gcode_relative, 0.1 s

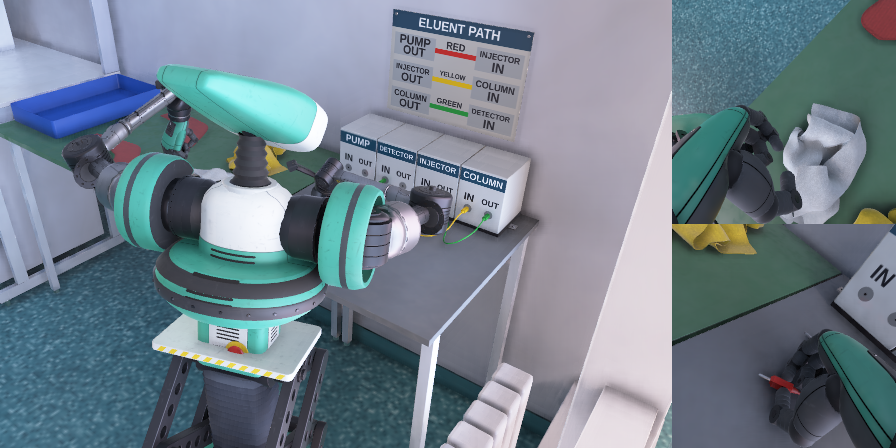R 603 54 796, -3 25 -97, 99 10 0, 1, tips 18 34 105, 19 57 107, 7 44 73, -10 41 65, -21 40 58. L 584 436 936, 57 -18 -80, 65 -49 58, 14, tips 17 -27 107, 17 -68 108, 7 -44 74, -10 -41 66, -21 -39 60. Base. Camera -823 -428 1677, 82 24 -52, 29 -96 2

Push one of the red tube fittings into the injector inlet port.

T1 G91 G1 X0.0 Y0.0 Z0.0 A0.0 B0.0 C0.0 S0.0
T1 M100 (thumb) 0.0 -1.1 0.3
T1 M100 (index) 0.2 0.1 1.1
T1 M100 (middle) 0.0 0.0 -1.3
T1 M100 (ring) 0.0 0.0 -1.3
T2 G91 G1 X0.0 Y0.0 Z0.0 A0.0 B0.0 C0.0 S13.9
